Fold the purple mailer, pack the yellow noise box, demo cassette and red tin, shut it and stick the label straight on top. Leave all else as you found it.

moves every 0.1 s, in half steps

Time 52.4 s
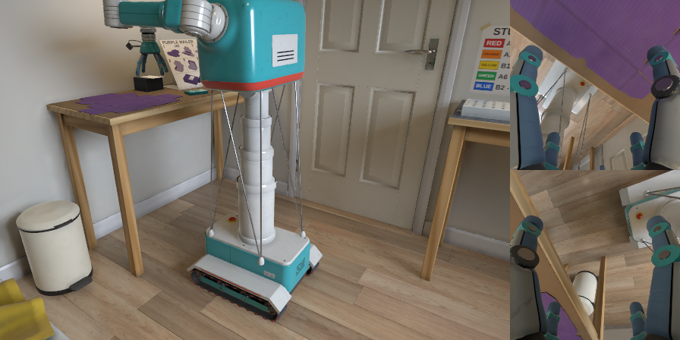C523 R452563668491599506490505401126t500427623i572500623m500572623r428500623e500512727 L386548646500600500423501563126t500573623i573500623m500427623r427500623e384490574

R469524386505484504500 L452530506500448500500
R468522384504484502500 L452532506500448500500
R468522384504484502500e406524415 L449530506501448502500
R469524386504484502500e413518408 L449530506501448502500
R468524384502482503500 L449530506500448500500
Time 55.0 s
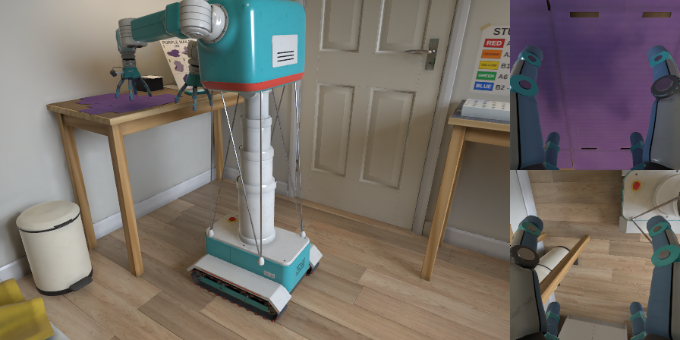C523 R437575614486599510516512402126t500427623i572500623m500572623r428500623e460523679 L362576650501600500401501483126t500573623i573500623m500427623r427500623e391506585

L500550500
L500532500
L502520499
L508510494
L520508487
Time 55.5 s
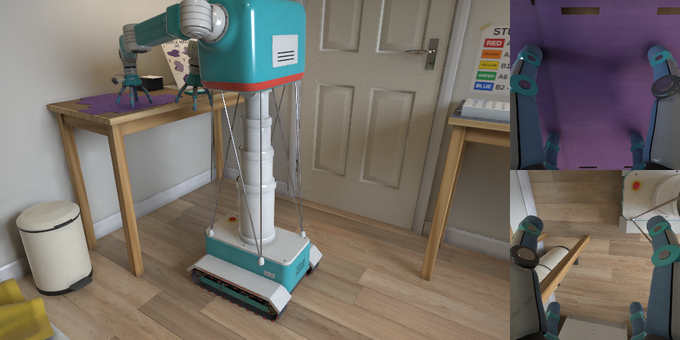C523 R438575614486598510516512402126t500427623i572500623m500572623r428500623e460523679 L362582650500600500401500483126t500573623i573500623m500427623r427500623e393511587

L536508475
L552506463
L561506454
L562506453t500498501i499500501r502500501
L561508454
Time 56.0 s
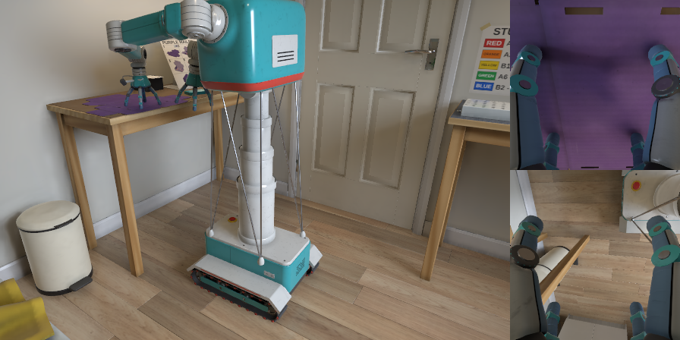C523 R437575614486599510516512402126t500427623i572500623m500572623r428500623e460523679 L376582641500600500401500483126t500574623i574500623m500427623r426500623e384509572

L562508453i498500501
L564508452m500501501
L562508453500500500500r503500501
L554506459t500497501
L545506466
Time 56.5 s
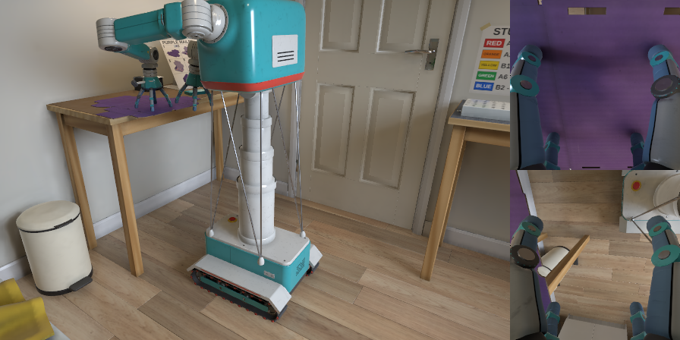C523 R437575614486599510516512402126t500427623i572500623m500572623r428500623e460523679 L390582631500600500401500483126t500574623i573500623m500427623r426500623e380507562

L529508476i497500501m500502500r503500501
Lt500497501
L507506492
Lr504500502
Lt500496502
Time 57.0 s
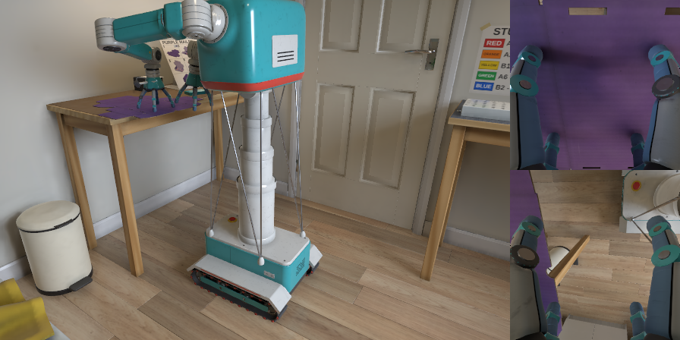C523 R437575614486598510516512402126t500427623i572500623m500572623r428500623e460523679 L392582629500600501401500483126t500574623i573500623m500427623r426500623e380507561

R502500499501500502500 L502500496r505500502
R502508499504500505500 L500488500t500495502
R502516499506500508500 L491480514
R503522500507500510500 L479478536t500498500i499500500m500500501r502500500
R504528502508498511500 L470484553t500502499i501500499m500499500r498500499
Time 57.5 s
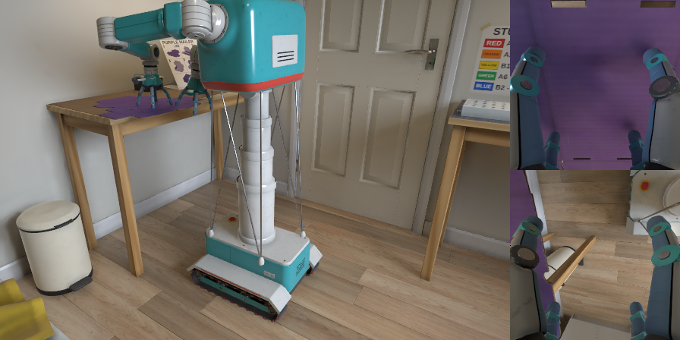C523 R438579614480597514515518403126t500427623i572500623m500572623r428500623e460524678 L389579634500600500401500483126t500569624i571500624m500428623r431500624e380506563

R503530500508498514500 L466490561t500503499r497500499
R502534499507500512500 L468496557t500503499
R500538500506500508500 L475504544i501500500
R496542505505500506500 L482512529
R492546509 L491518514
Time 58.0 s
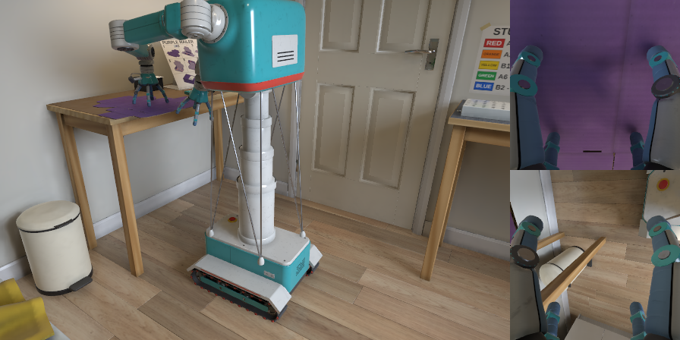C523 R437590615472594520514524404126t500427623i572500623m500572623r428500623e461528675 L382581646501600500401501483126t500573623i573500623m500427623r427500623e386508576

R486542511 L496518505
R478530517 L498514501
R476504518 L499510498
R482476513499500498500 L499510498
R489456508
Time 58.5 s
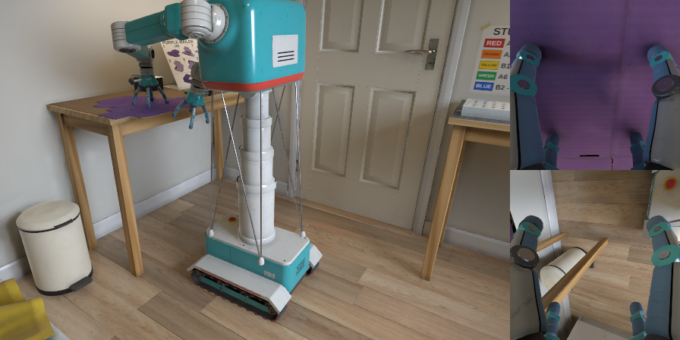C523 R432592618472594519514524404126t500428623i572500623m500572623r428500623e462529677 L381582647500600500401500483126t500573623i574500623m500426623r428500623e387509577

R494446505498500497500e490468510 Li498500501m500502501
R489442506498500497500
R481442512496500495500t500498499
R473446518495500494500t500497499 Li497500501
R465452524494500489500r497500499 Lm500502501
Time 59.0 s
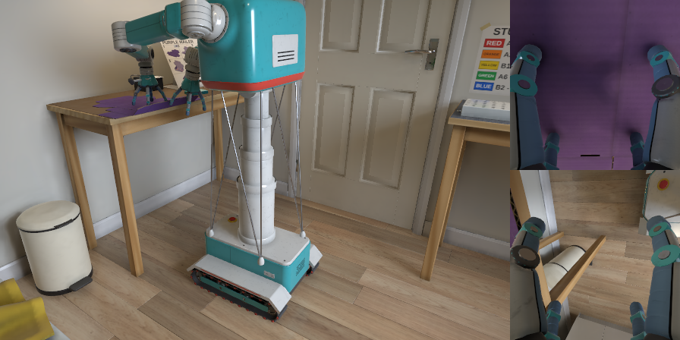C523 R428579621477596515515519403126t500429624i572500623m500572623r429500624e460521681 L381582647501600500401501483126t500573623i573500623m500427623r427500623e387509577

R460460530492500486500t500496499
R455470534488500484500t500496498r496500498 Lt500499501i497500502m500502501
R452482536488500484500
R452492536489500486500
R460500530493500488500
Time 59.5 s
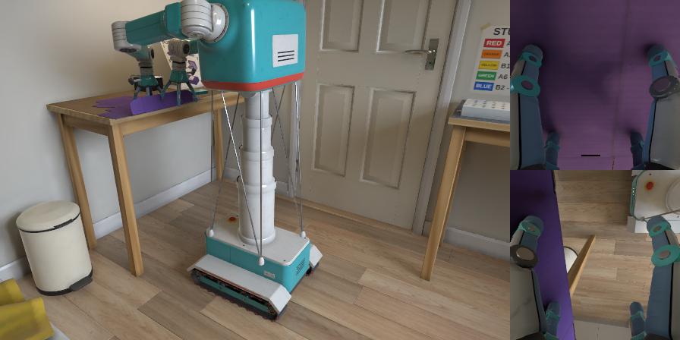C523 R417574628490599506518507402126t500428623i572500623m500572623r429500623e461517686 L381582647500600500401500483126t500573623i573500623m500427623r427500623e387509577

R473504520t500497499 Lt500498500i497500501
R495496506498502497500t500497499r495500498
R519486488496502495500 L504510495500500500500
R540472473495502494500
R550460463494500492500t500499500 Lt500498501
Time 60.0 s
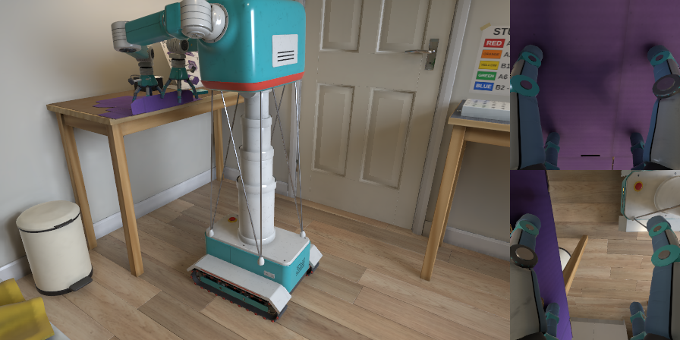C523 R421570626496600502517503402126t500425622i572500623m500572623r426500622e461517687 L381582647501600500402501483126t500573623i573500623m500427623r427500623e387509577

R545456466496500491500
R532458476497500492500t500501500
R519468486498500497500t500502501r501500501 Lm500502501
R508484494r503500501
Lr501500501
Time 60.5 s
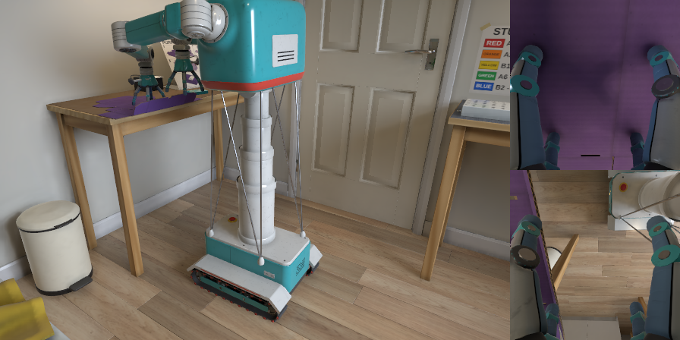C523 R427563622500600500518500402126t500426623i572500623m500572623r426500623e460514686 L381582647500600500402500483126t500573623i573500623m500427623r427500623e387509577

Rt500501500r502500501 Li496500501m500503500
hold
R501496512500494500500t500509500i492500500m500492500r509500500 L504502495
R505494534500486500500t500512500i488500500m500488500r512500500 L504484495
R508492564499474498500t500511500i489500500m500489500r511500500 L498460491t500498501
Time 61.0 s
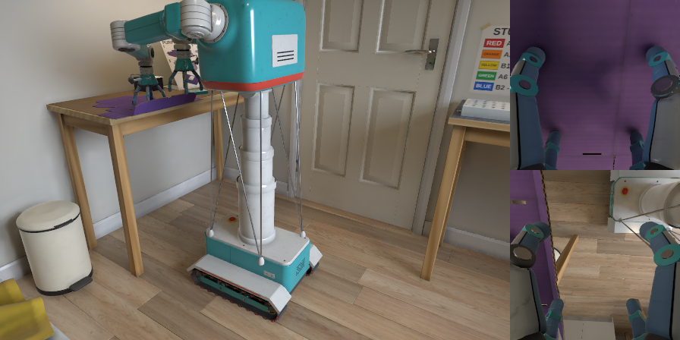C523 R427563627500600500525500403113t500437624i563500624m500563624r437500624e461514689 L381580646501600500401501483126t500572624i570500624m500429623r427500624e386509577

R510488593500462497500t500509499i490500499m500490499r511500499 L490436483t500500501i501500500m500499500r501500500
R507488610502454499500t500506500i490500500m500490500r510500500 L477430470t500501499m500498500
R501492614500452500500t500505500i496500500m500496500r504500500 L466436455t500501499i503500499
R494498615499452498500t500505500i496500500m500496500r504500500 L458442447t500501499r499500499
R485502614500450497500t500504501i485500500m500485500r515500500 L458446444
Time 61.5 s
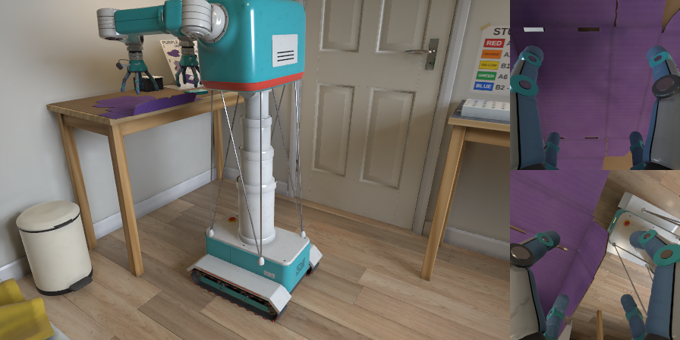C523 R427562656500600499563500422093t500447623i553500623m500553623r447500623e473510709 L373564636500600500402500483126t500572623i572500623m500427623r428500623e381499566

R482508609502452499500t500498500i498500500m500498500r502500500 L457446442
R483512598500458500500t500501500i496500500m500496500r504500500 L456446441
R485520576500468500500i505500500m500505500r495500500 L452446436
R486530545502482499500 L450446430
R487538520 L448448424
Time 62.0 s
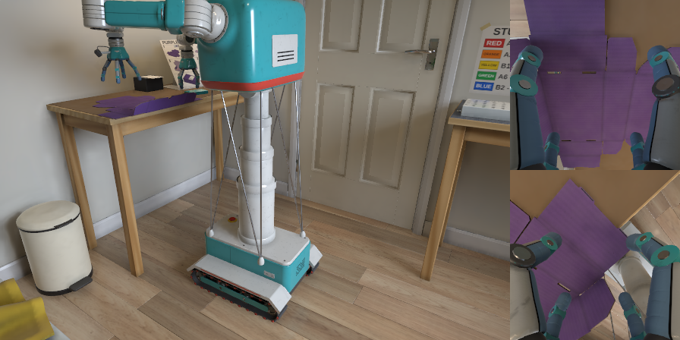C523 R421568676500600500582500443089t500448623i550500624m500550624r450500623e481509717 L360550619500600500401500483126t500573623i573500623m500427623r427500623e377491550

R489544508500498500500 L447448420
R490546507 L447448422
R490542507 L450450427
R492540506 L460460440
R497538502 L474474459
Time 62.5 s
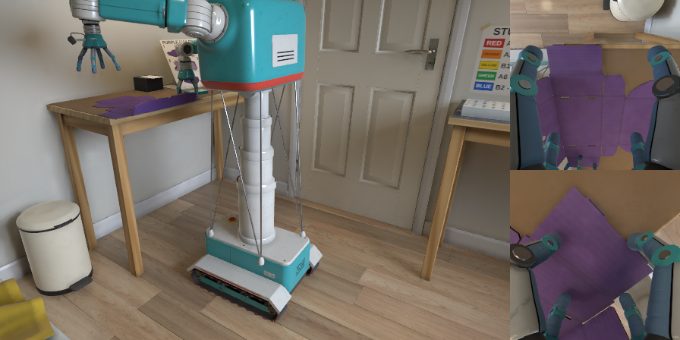C523 R419580678500600499582499443090t500448623i551500624m500551624r449500623e481515714 L347539600500600500402500483126t500573623i573500623m500427623r427500623e377485535

R500528500502500503500 L488486481
R502514499506500508500 L494492492
R504514499512500513500 L494494495
R504512499518502521500r498500501 L489494496
R506510498523502528500r498500501 L486490495
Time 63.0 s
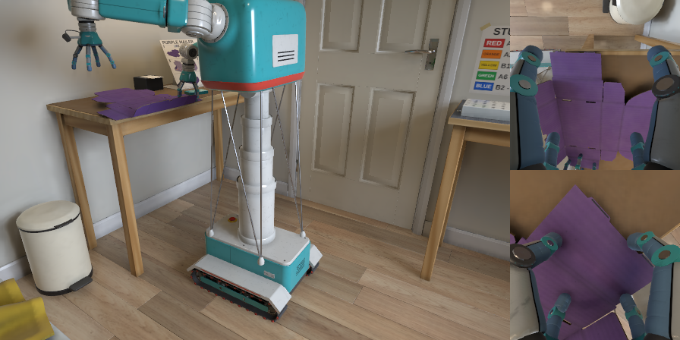C523 R419581678487599507582515444091t500448623i551500624m500552623r450500623e483516716 L345537598500600500402500483126t500573623i573500623m500427623r427500623e377484533

R506508498526502531500 L486490495
R506508498526502531500r497500501 L485490494
R506508498526502531500 L484492495
R506508498526502531500 L484492499
R506508498526502531500r496500501 L488496507
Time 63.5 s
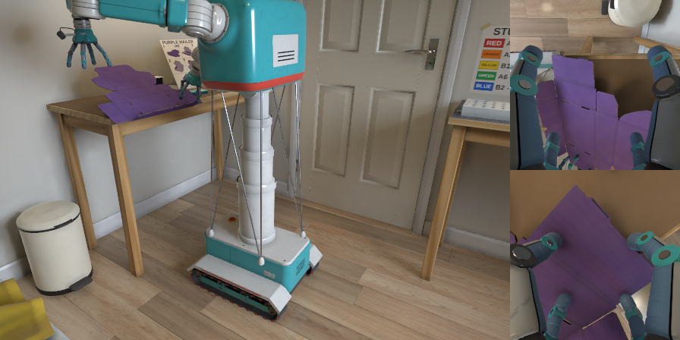C523 R420580677459588526572548450091t500448623i551500624m500552623r450500623e486518718 L341535597500600500402500483126t500573623i573500623m500427623r427500623e377484534

R504508499526502531500 L488498511
R504508499526502531500 L487500512
R503508498526502531500r495500501 L485500514
R500508497523502528500e463480480 L487500512
R498506497522502526500e415412464 L488500511
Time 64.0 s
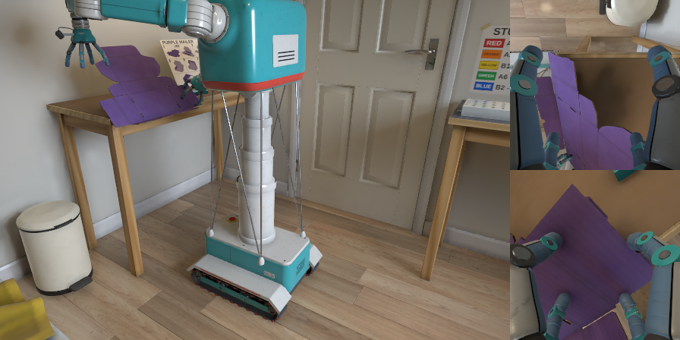C523 R423580675438568541556574462090t500448623i551500624m500551623r449500623e485520716 L338535600500600500401500483126t500573623i573500623m500427623r427500623e377484539

R497502500524502529500r495500501e385382431 L487502512
R497502502526502531500e387404400 L487500512
R496500505525504534500r494500500e407446390 L487498512
R498500507525504534500e433486398 L488498517
R495498506524504532500m500501501r494500500e456512418 L491502524
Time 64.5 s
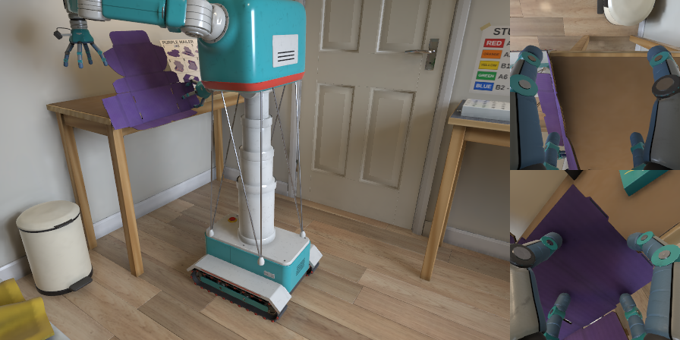C523 R425580674424540551533592478091t500448623i551500624m500552623r448500623e461501693 L335535603500600500401500483126t500573623i573500623m500427623r427500623e377485544

R495498506520504527500r494500500e473524438 L496502535
R492496506514502519500e486520461 L510504560
R490496507508502511500e494512482 L525506586
Rm500498501r497500500 L543506598
Rt500503500i495500500m500494500r504500500 L559502598
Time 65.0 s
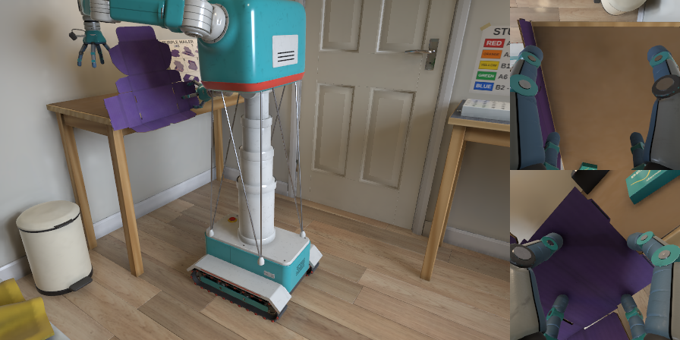C523 R425580673421528554524596485091t500449623i551500624m500554623r445500623e457504684 L342536623500600500401500483126t500573623i573500623m500427623r427500623e379486560

Rt500509500i487500499m500486500r514500500 L567502595
Rt500515499i480500498m500478499r522500499 L569500595
Rt500512499m500478499r521500499 L570500593500498500500
Rt500505500i489500499m500486500r511500500 L571500591
Rt500497500i494500499m500497500r501500500 L571502591
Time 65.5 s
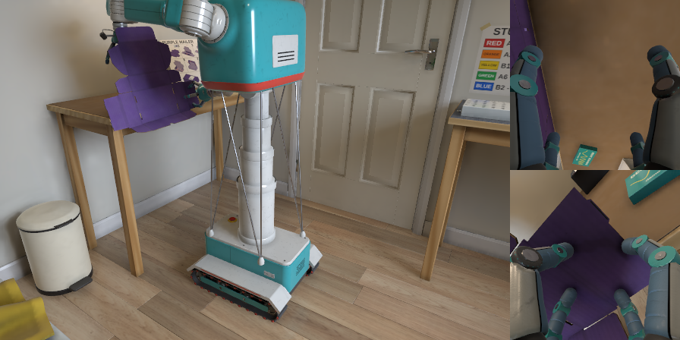C523 R425580674421528554524596485066t500461623i545500623m500541622r461500623e457504684 L360537649500600500402500482126t500573623i573500623m500427623r427500623e387486580

Rt500489501i505500500m500509501r489500501 L567502589
Rt500488500i509500500m500513501r484500500 L553500570
Rt500491500i510500500m500515501r482500500 L526498535
Rm500517501r482500500
Rt500498500i501500499m500517500r486500499 L497500500
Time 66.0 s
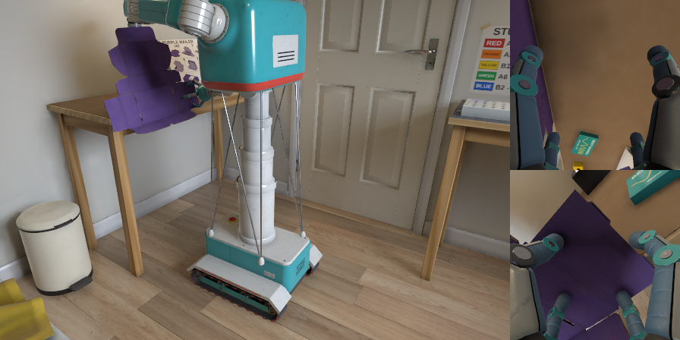C523 R425580673421528554523596485083t500450623i554500623m500546623r445500623e457504684 L369537660500600500402500482126t500573623i573500623m500427623r427500623e398487594

Ri499500500m500517500r490500499
R498498501500500500500t500498500i498500500m500517500r501500500
Rt500497500m500517500r506500501
Rm500509499r508500501
R501496502t500499500m500499500
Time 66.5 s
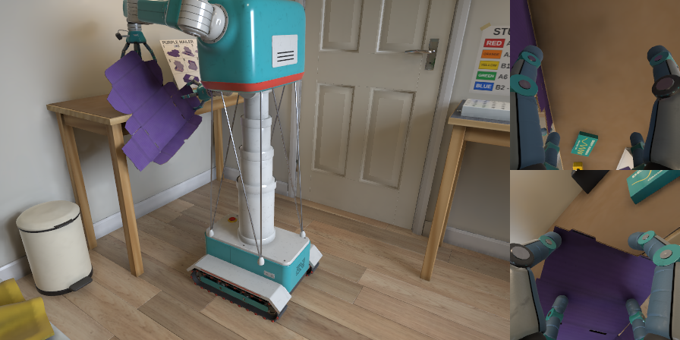C523 R425580673421528554524596485104t500447623i552500623m500564622r445500623e457504684 L369537661500600500402500482126t500573623i573500623m500427623r427500623e398487594

Rt500501500m500494500r505500500
Rm500491500r505500500
Rm500491500
Rm500492501
Rm500493501
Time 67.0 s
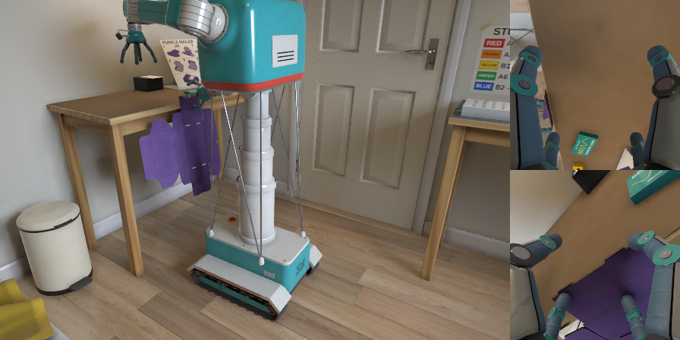C523 R425580674421528554524596485092t500448623i552500623m500554623r449500623e457504684 L369537661500600500402500482126t500573623i573500623m500427623r427500623e398487594

R495500504501502502500m500494501 L505498506
R490502510501504504500 L510500517
R488500511502504506500r501500501 L510502517
R487500512
Rm500496501
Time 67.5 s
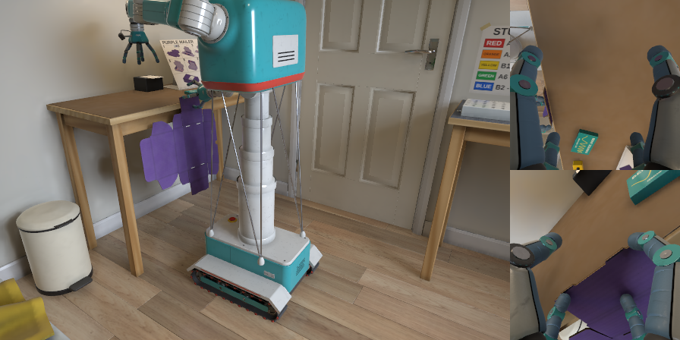C523 R425580673420526554522596486091t500448623i552500623m500552623r449500622e457505684 L371538663500600500402500482126t500573623i573500623m500427623r427500623e401487598

Rr501500502
Rm500495501
Rr500500502
R487500512
L495502504
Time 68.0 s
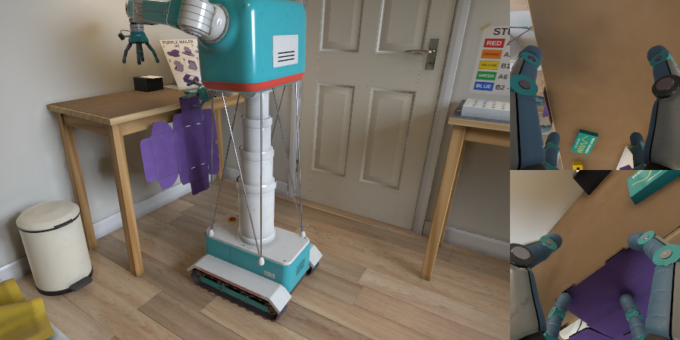C523 R425580673420527554522596485091t500448623i552500623m500552623r449500623e457505684 L371538663500600500402500482126t500573623i573500623m500427623r427500623e401487598

hold
Rr499500501
hold
Rm500494501
L498500501
R487500512501506502500r498500501 L506496495
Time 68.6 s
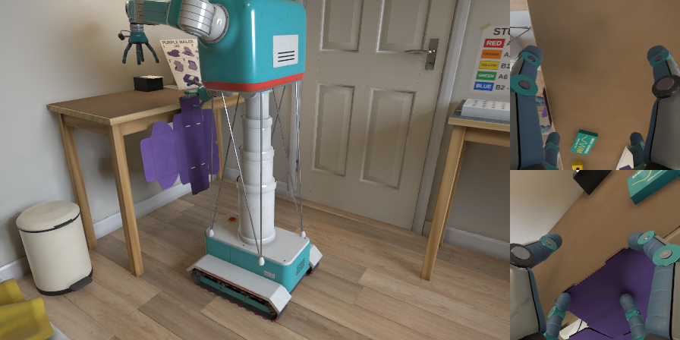C523 R425580673420527554522596485091t500448623i552500623m500552623r449500623e457505684 L371538663500600500402500482126t500573623i573500623m500427623r427500623e402488598

R485500514499506498500 L518492487
R484500515495506494500 L530486477
R482498516493504488500 L538480474
R479500518488506481500 L527478480
R477502520484506475500r497500501e508454524 L513480490
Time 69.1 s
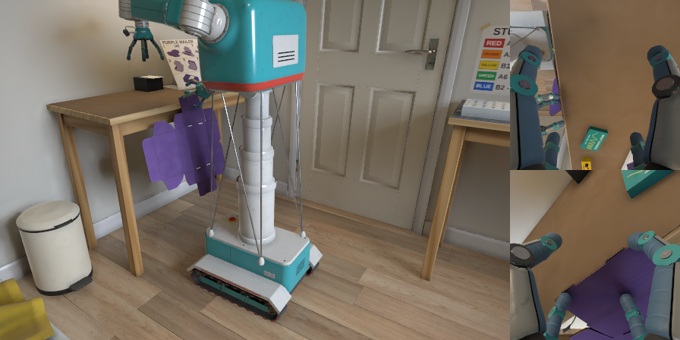C523 R424580674425542550535591476091t500448623i552500623m500552623r449500623e458499688 L378533657500600500402500482126t500573623i573500623m500427623r427500623e392484587

R477502522481506472500m500493502 L501484502
R475506524483506470500e519464536 L492490506
R475508524483506470500e528480547 L489494508
R475510524483506470500r496500501e527482542 L487498510
R476512525482506469500m500493501 L484502512
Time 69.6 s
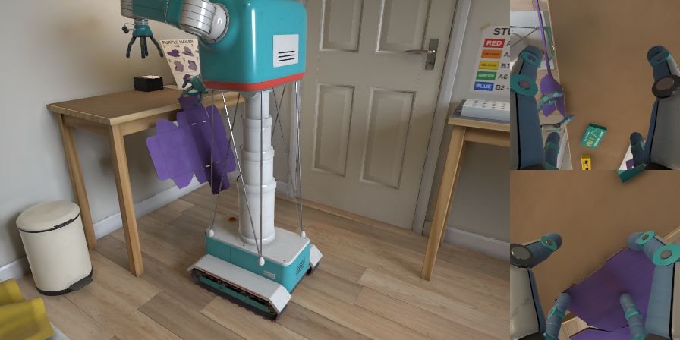C523 R422580675441571538559571460091t500448623i552500623m500552623r449500623e464487699 L377531659500600500402500482126t500573623i573500623m500427623r427500623e393483588

R478514524482506469500 L481506512
R480516523484506469500 L481512514
R481518522484506469500e501482494 L481514514
R482520523484506469500r495500502 L484520512
R484520522484506469500 L484522509
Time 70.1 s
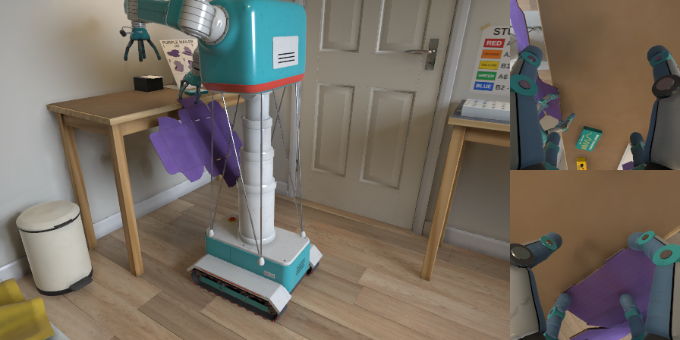C523 R420581676464591522575542449091t500448623i552500623m500552623r449500623e469478703 L373535661500600500402500482126t500573623i573500623m500427623r427500623e397486593

R486522521485504466500 L486524511
R487524520485504466500 L489530508
R488526517485506466500m500494500r496500501 L492532506
R489528516486506468500 L494530505
R492528513487504472500 L506528498
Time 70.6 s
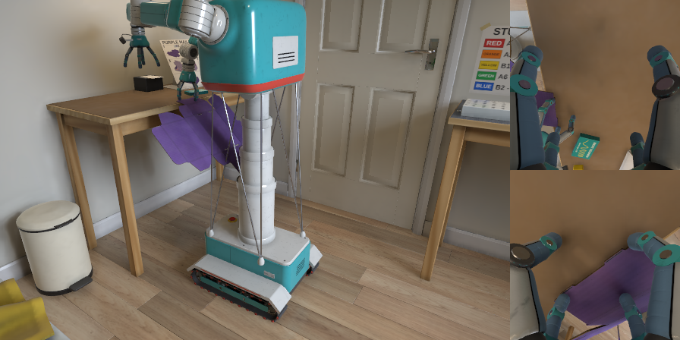C523 R418582678491600503582509444091t500448623i551500623m500552623r447500623e470480705 L372542662500600500402500482126t500573623i573500623m500427623r427500623e399490596

R494526512492504479500 L519524488
R494524509499502486500 L535520474
R494522509 L548520464500500500500
R494522509m500492501r500500501 L554526459
R496522511508504497500 L554530462
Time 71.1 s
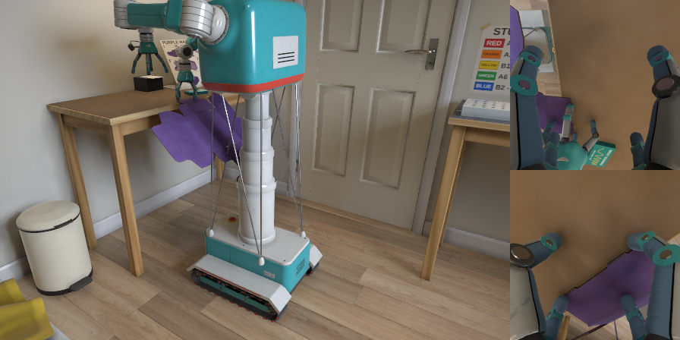C523 R417582679498600497583500444092t500448623i551500623m500554623r444500623e470485707 L384549654499600500402499482126t500573623i573500623m500427623r427500623e389491583

R496522508r502500502 L549536466
R496520508m500491501r504500502 L544538469
R498518504m500496501r505500502 L525524484
Rm500503500r505500501 L503502500
Rm500505500r506500501 L471480522
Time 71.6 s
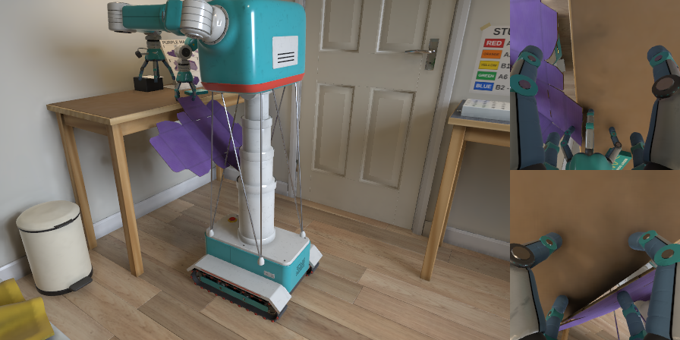C523 R416583679499600499582500443087t500448623i552500623m500548624r444500623e469486706 L390554649500600500402500482126t500573623i573500623m500427623r427500623e385494577

L443464540
Ri499500501r507500501 L428468547
Rr508500501 L423480548
L416498525
Rr509500501 L410512497
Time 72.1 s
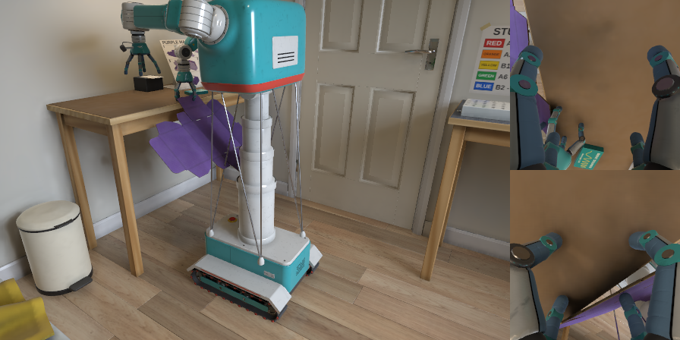C523 R416583679499600499582500443090t500448623i553500623m500551624r444500623e469486706 L370550658500600500402500482126t500573623i573500623m500427623r427500623e393493590

Ri498500502r510500501 L406522468
L405524454
R504516505r511500501 L407520440
Ri497500501 L411514425
Rr512500501 L411510412
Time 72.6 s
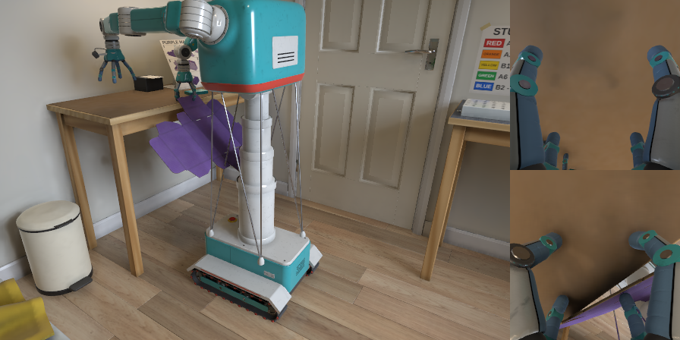C523 R416583679499600500582500443090t500448623i553500623m500551624r445500623e469486705 L346555642500600500402500482126t500573623i573500623m500427623r427500623e391497586

Rr513500501 L414510409
Ri496500501 L419510409
Rr513500501 L419508406
Rr514500501 L437508412500494500500
Ri495500501 L466506428500486500500
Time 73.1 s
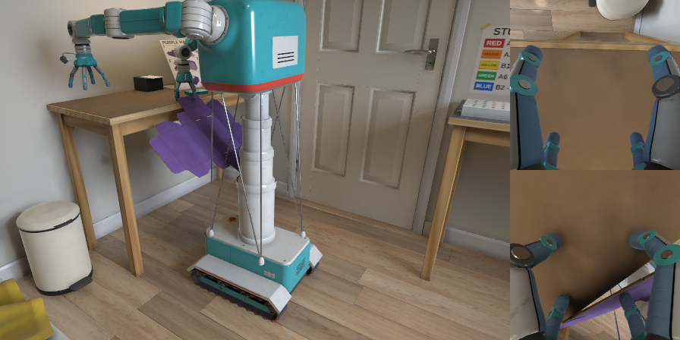C523 R416583679499600499582500443090t500448623i553500623m500551624r446500623e469486705 L327558617500600500402500479126t500573623i573500623m500427623r427500623e384499574

Rr514500501 L485506434498480501500
Rr514500501 L499506436498474501500
Ri494500500 L521510434500464500500
Rr515500501 L537510432502456499500
L553512430502450499500
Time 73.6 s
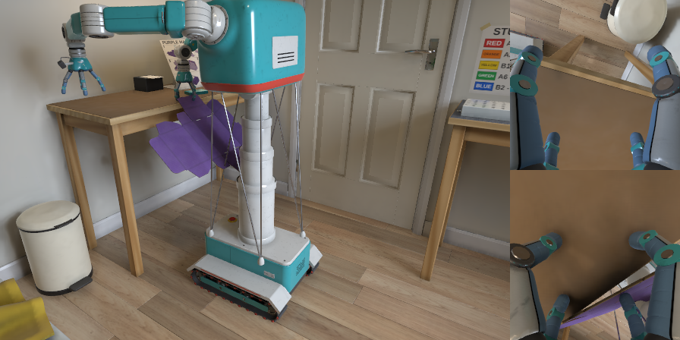C523 R416583679499600499582501443090t500448623i553500623m500551624r447500623e469486705 L331561599499600500414500449126t500573623i573500623m500427623r427500623e376497546

Ri494500501 L570514430500442500500
Ri493500501r515500501 L579516433499440498500
L568514447500450497500
Rr515500501 L546510465500466497500
Ri493500501 L524504485499482498500
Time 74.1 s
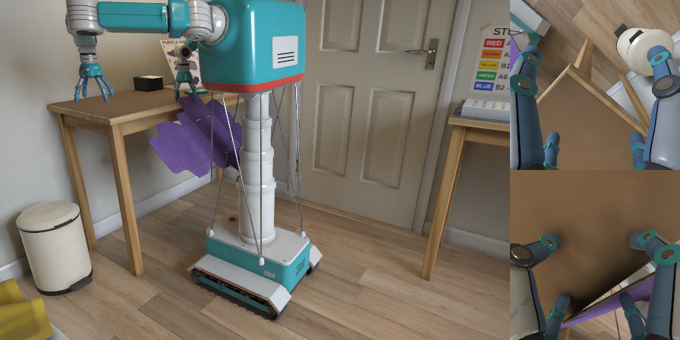C523 R416583679499600499582501443090t500448623i553500623m500551624r448500623e469486706 L347564585500600500443500418126t500573623i573500623m500427623r427500623e378494522

hold
Ri492500501
hold
Rr515500501
Ri492500501
hold
Ri492500501 L500498503
hold
Ri491500501
L500498500
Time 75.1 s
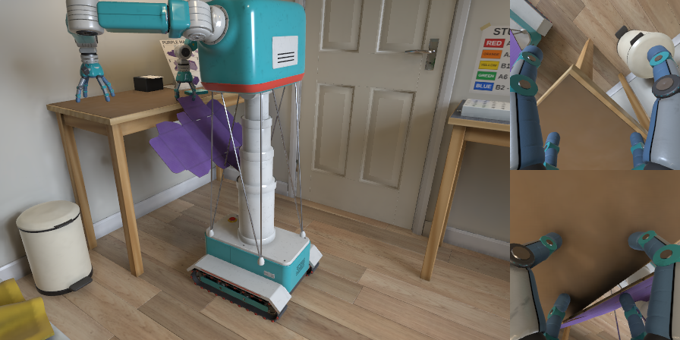C523 R416583679499600499582501443090t500448623i552500623m500551624r448500623e469486706 L348564585500600500443500418126t500573623i573500623m500427623r427500623e378494522

L502498499500502500500t500497500i497500500m500503500r503500500
L516500491508508497500t500488500i489500500m500511500r512500500
Rr515500500 L533500478515518494500t500488500i488500500m500512500r513500500
L556500461524530489500t500490500i489500500m500511500r512500500
L576502448535540486500t500493500i489500500m500511500r512500500
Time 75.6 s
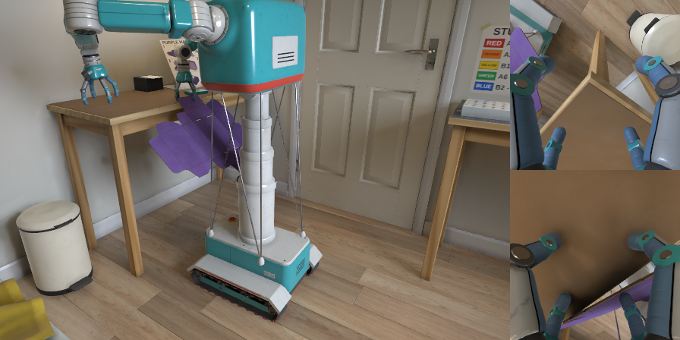C523 R416583679499600499582501442090t500448623i552500623m500551624r449500623e469486706 L357564579506599513431514429105t500559623i559500623m500441623r442500623e382493511

L583514447542544486500t500494500i489500500m500511500r512500500
L582526453543544488500t500495500i489500500m500511500r512500500
Rr513500501 L574550472544544492500t500495500i489500500m500511500r512500500
L566572488546542495500t500493500i489500500m500511500r512500500
Rr512500501 L562588496549540498500t500492500i488500500m500512500r510500500
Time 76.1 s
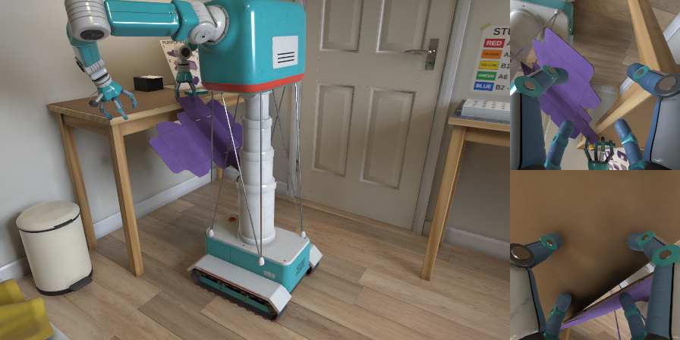C523 R416583679499600499582501442090t500448623i551500623m500551624r450500623e469486705 L378577571525585546413541473079t500550623i543500623m500457623r459500623e393496491

L559590498551540502500t500491500i495500500m500505500r505500500
L554592502552538503500t500491500i495500500m500505500r503500500
Ri493500500r511500500 L548594507552534506500t500490500r502500500
L538598517554530509500t500493499i486500497m500514497r513500497
Rr510500501 L529602526557530512500t500498500i498500500m500502500r501500500
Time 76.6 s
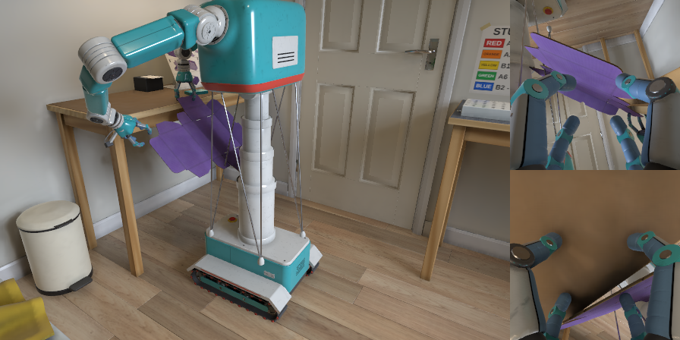C523 R416583679499600499582501443090t500448623i551500623m500551624r450500623e469486706 L391602574540557572410537521055t500537623i532500622m500468622r469500622e399522488

L522600529555526514500t500498500i501500500m500499500
Rr509500501 L518596531552520513500t500499500
Ri494500501 L518584527547516512500
Rr509500501 L513564520538510511500
Ri495500501 L507538512523506508500e518544561
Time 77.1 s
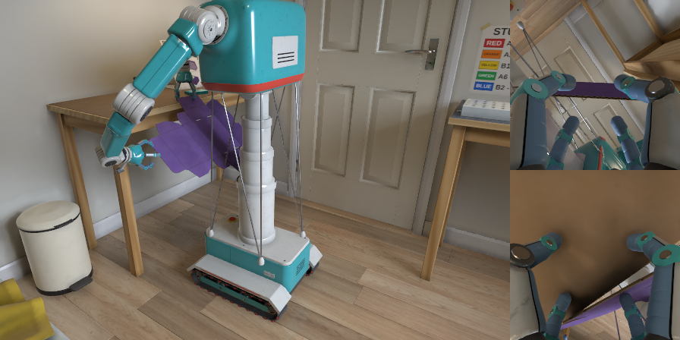C523 R416583679499600499582501443090t500448623i550500623m500551624r450500623e469486706 L396623581547528584412512545058t500536623i535500623m500465623r465500623e410554505

Rr508500501 L505516506
hold
Ri496500500
Rr507500501
hold
Ri497500501
